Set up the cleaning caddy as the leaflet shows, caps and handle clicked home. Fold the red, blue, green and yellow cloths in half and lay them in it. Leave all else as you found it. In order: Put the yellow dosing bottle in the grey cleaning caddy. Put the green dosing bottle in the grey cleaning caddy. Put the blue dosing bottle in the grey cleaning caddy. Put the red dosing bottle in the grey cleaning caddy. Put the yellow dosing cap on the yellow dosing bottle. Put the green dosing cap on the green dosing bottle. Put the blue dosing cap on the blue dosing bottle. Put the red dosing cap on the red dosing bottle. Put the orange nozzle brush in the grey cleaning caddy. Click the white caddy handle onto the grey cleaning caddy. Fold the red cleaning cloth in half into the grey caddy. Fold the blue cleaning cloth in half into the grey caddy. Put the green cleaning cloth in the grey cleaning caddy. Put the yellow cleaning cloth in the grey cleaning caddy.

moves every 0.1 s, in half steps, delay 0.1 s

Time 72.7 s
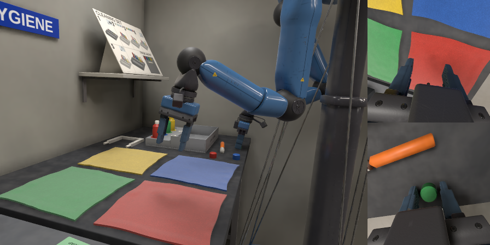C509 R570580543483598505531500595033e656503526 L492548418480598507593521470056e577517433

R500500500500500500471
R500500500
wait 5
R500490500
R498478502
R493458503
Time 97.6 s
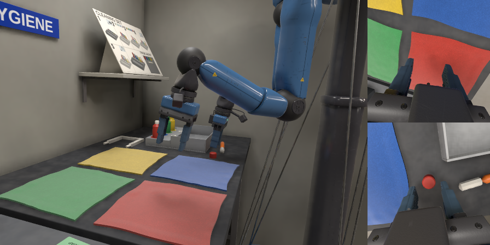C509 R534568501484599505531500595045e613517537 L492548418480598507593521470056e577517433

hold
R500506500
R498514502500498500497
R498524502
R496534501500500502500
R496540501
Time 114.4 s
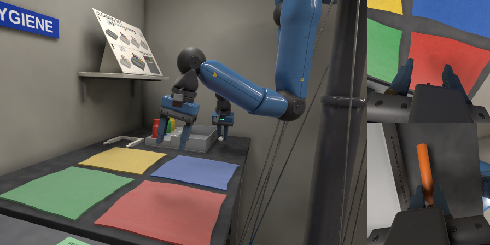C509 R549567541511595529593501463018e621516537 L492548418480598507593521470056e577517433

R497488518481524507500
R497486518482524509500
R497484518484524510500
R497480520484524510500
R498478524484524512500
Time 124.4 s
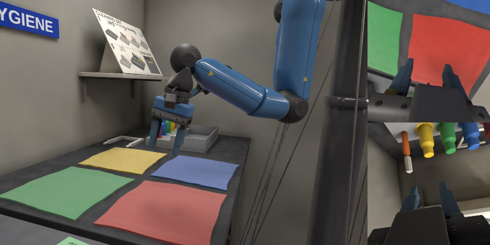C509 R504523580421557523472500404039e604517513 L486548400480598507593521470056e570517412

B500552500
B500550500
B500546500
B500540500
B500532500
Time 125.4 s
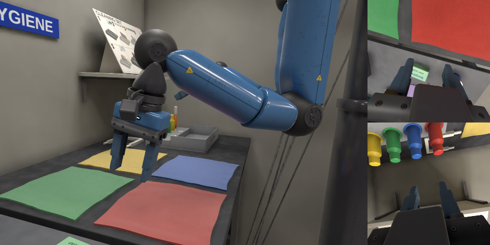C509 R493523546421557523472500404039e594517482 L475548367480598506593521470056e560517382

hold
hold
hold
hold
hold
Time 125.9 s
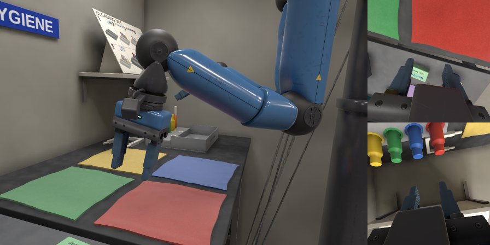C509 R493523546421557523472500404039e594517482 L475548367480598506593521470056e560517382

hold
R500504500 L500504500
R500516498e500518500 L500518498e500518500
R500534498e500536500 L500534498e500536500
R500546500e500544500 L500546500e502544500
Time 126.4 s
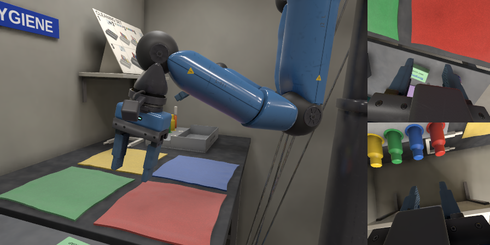C509 R493527546421557523472500404039e594520482 L475552367480598506593521470056e560521382

R500552502e502542498 L500552502e504542501
R500548502e502542498 L500548502e502542500
R500542500e500542500 L500540500e500542500
R500538500e500542500 L500538498e500542500
R500534498e500542502 L500534498e498540500
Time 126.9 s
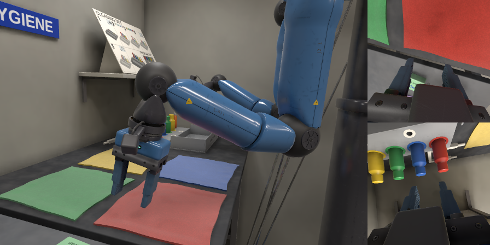C509 R493540546421557523472500404039e595532482 L475565367480598506593521470056e560532382

R500522500e497536504 L500522500e496536499
hold
hold
hold
hold
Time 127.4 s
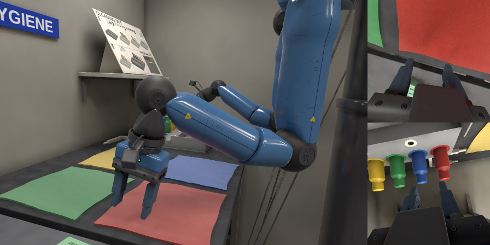C509 R493543546421557523472500404039e594537482 L475568367480598506593521470056e560537382

hold
R494500499
R486498502
R475494506498500498500
R462492508499502496500
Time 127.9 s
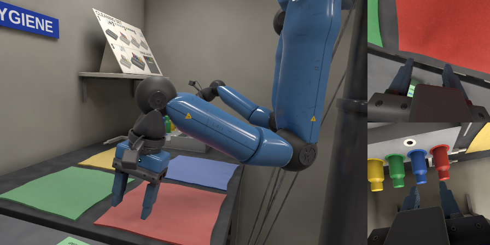C509 R491542547421558523472500404039e592537484 L475568367480598506593521470056e560537382

R452492508499502496500
R448492510499500496500
R445494511499500496500
R445498511499502496500
R445502511499502496500
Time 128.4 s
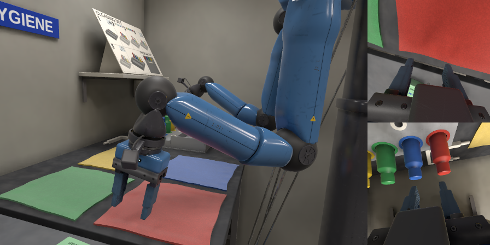C509 R477541549424561523471500404039e580535493 L475568367480598506593521470056e560537382

R445506513499502496500
R447512516499502496500
R447514516499500496500
R449514516499500496500
R449516514499502496500
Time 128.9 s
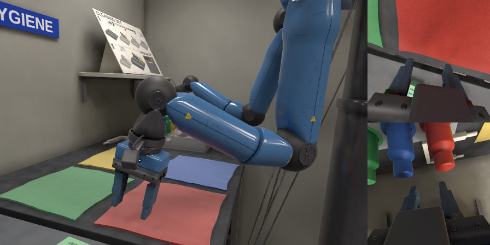C509 R462543553427565523470500405039e567532500 L475568367480598506593521470056e560537382

R451520514499502496500
R453524515499502494500
R457532513498500489500
R462538512496500485500
R468544511495502483500
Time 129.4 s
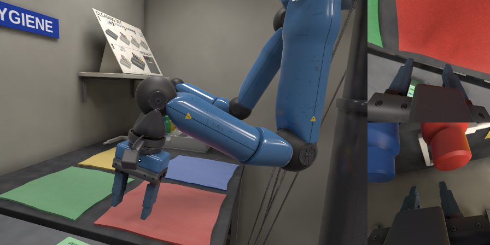C509 R447552557434572522469500405039e554526506 L475568367480598506593521470056e560537382

R470546509495502483500
R470546509495500483500
R470544509494500485500
R472542510494502487500
R478536509496502487500
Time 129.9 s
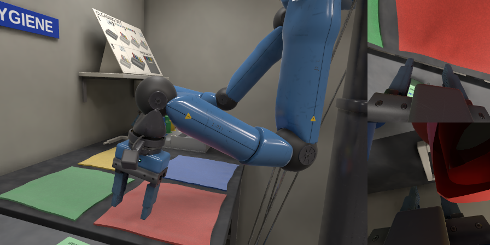C509 R440564560445581519468500405039e541516511 L475568367480598506593521470056e560537382

R485522506497500491500
R491512503499500496500
hold
hold
hold
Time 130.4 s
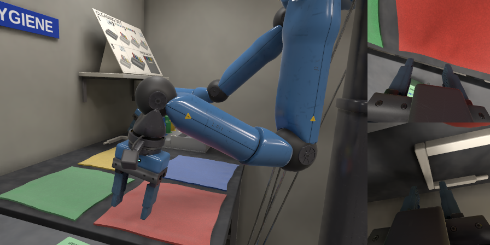C509 R437569561449584517468500405039e537511513 L475568367480598506593521470056e560537382

hold
R500506500498500498500
R498512500
R496520501
R496528501
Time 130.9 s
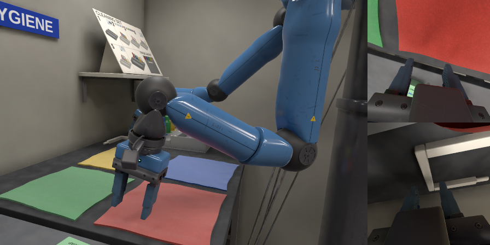C509 R436571561450585517468500405039e535510514 L475568367480598506593521470056e560537382

R496532501
R498530502
R498522502
R500514500
hold
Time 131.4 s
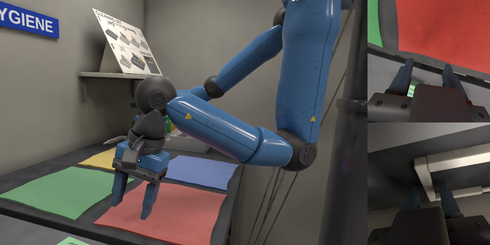C509 R435578561450585517468500405039e533507515 L475568367480598506593521470056e560537382

R500500500
hold
hold
R500500500500500500461
hold
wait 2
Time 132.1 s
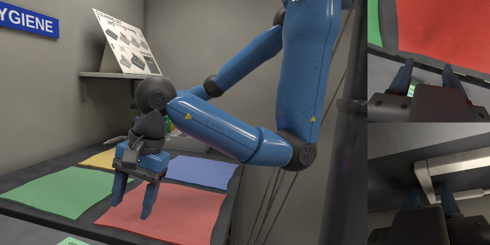C509 R435579561450585517468500405039e533507516 L475568367480598506593521470056e560537382

hold
hold
hold
hold
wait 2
R502490500
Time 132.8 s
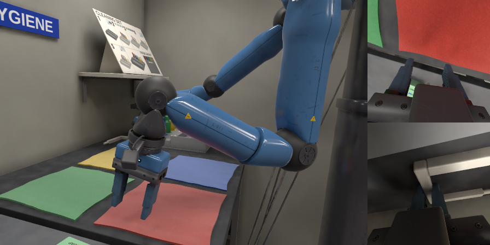C509 R435579561450585517468500405015e532507516 L475568367480598506593521470056e560537382

R502480498
R503466496
R504454490500498502500
R506444479501494506500
R508444465504490513500
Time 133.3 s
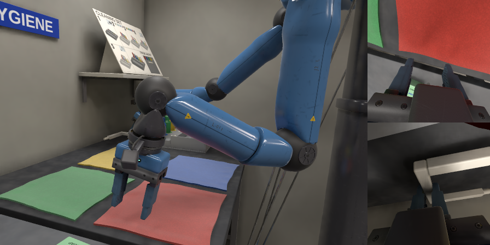C509 R436569559448584516470500405015e537512513 L475568367480598506593521470056e560537382

R508448453504488513500
R505454444502484511500
R502460439501482506500
R502468436500478502500
R505472432500476500500
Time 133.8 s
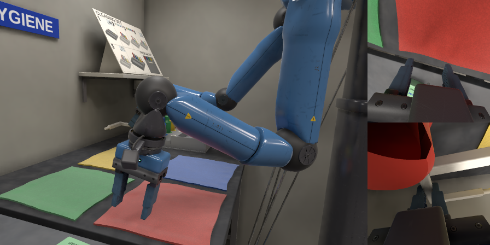C509 R438557546440579511482500402015e545521505 L475568367480598506593521470056e560537382

R513474435500478502500
R527472444499480506500
R544474454498482510500
R553476462498484512500
R554476464498484514500
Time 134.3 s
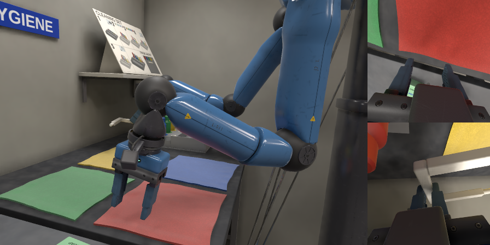C509 R445550530435576499502500400015e556528500 L475568367480598506593521470056e560537382

R554476466498486514500
R554476468500486512500
R554476476504484513500
R553478486508486513500
R548480502514488514500
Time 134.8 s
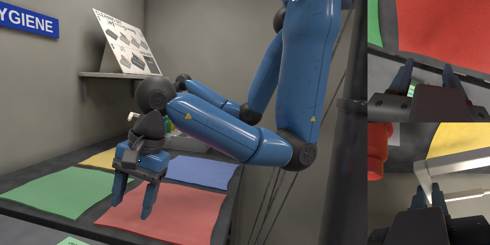C509 R461543522427567490516503401015e572534494 L475568367480598506593521470056e560537382

R543480511520488515500
R540480515522488514500
R540480517524490514500
R542480517524490516500
R542480517524488516500
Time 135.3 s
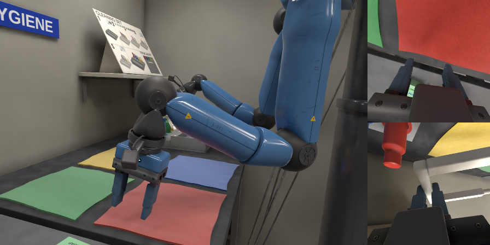C509 R472538525419558494525525406015e583536490 L475568367480598506593521470056e560537382

R542480517524488516500
R542480515524490514500
R542480515522490514500
R542480517522488516500
R540480519524488516500
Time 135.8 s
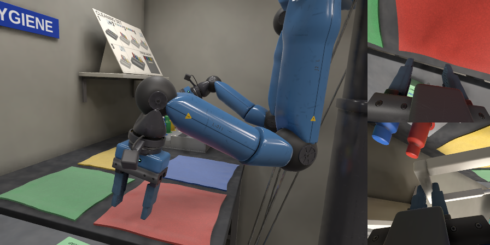C509 R485532531411545496529551419015e592537484 L475568367480598506593521470056e560537382

R538482518524490514500
R531484523524490514500
R524488528524490516500
R519490533522488516500
R514492537522488514500
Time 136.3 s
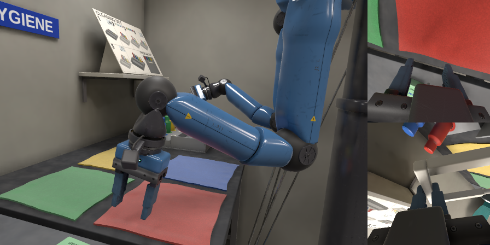C509 R493528538406533495528572436015e595537481 L475568367480598506593521470056e560537382

R512492538524490514500
R512492538524490516500
R512492538524490516500
R512492536524490514500
R512492536524490514500
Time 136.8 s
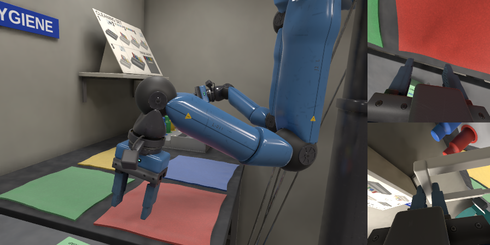C509 R496526547403521492522586455015e591537486 L475568367480598506593521470056e560537382

R512492538522488514500
R512494538522488514500
R508496536524488516500
R502502535524490516500
R496508536524490514500
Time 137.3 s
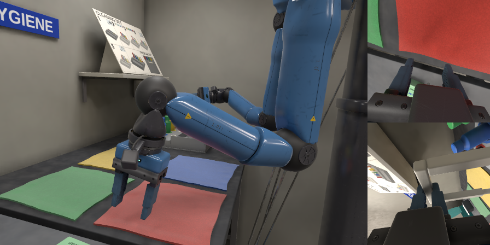C509 R499525558402509485512597478015e587536496 L475568367480598506593521470056e560537382

R490514535524490514500
R486518534522490514500
R485520530518492511500
R486520522513494508500
R490518513
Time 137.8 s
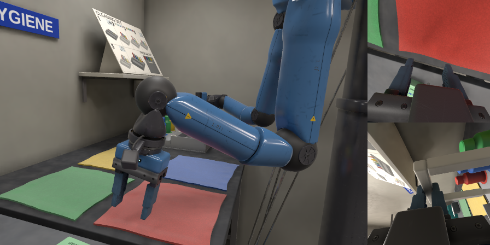C509 R496529567403500477501600498015e583533507 L475568367480598506593521470056e560537382

R493514505502500500500
hold
R498500500
hold
R500500500
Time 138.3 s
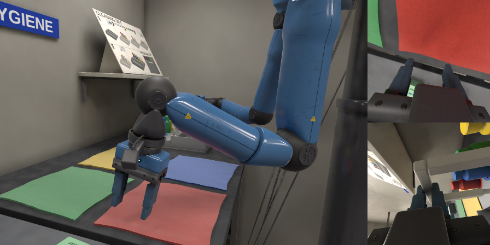C509 R494532568403500476500600500015e582533508 L475568367480598506593521470056e560537382

hold
R500500500500498500500
R500500500
R498504500
R498506500
R500508500
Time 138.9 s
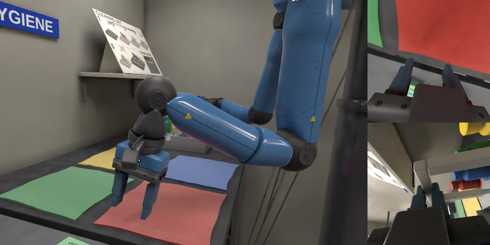C509 R494533568403500475500600500015e582533509 L475568367480598506593521470056e560537382

R500510500
R500508500
R500506498
R500504498
R500504500
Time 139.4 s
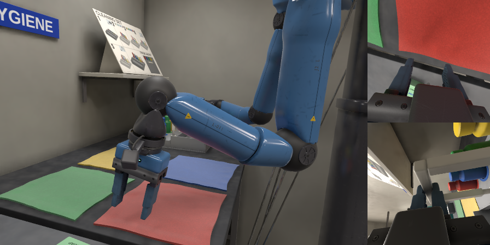C509 R494535568403500475500600500015e582533508 L475568367480598506593521470056e560537382

hold
hold
hold
R500500500
R500502500
R500506500
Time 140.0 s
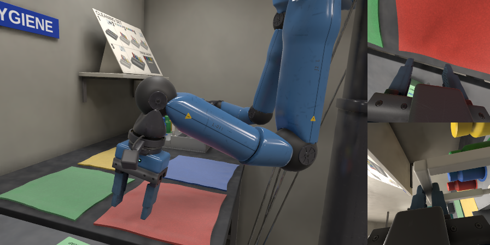C509 R494536568403500475500600500015e582533509 L475568367480598506593521470056e560537382

R500510498
R500512498
R500514500
R500514500
R502512500
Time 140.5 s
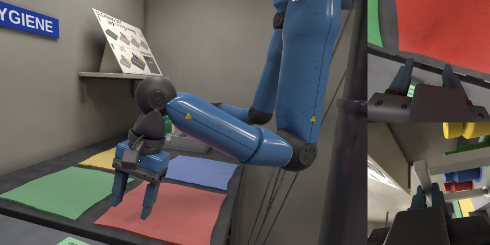C509 R494540568403500475500600500015e582533509 L475568367480598506593521470056e560537382

R502508500
R500506500
R500506500
R500506500
R500508500
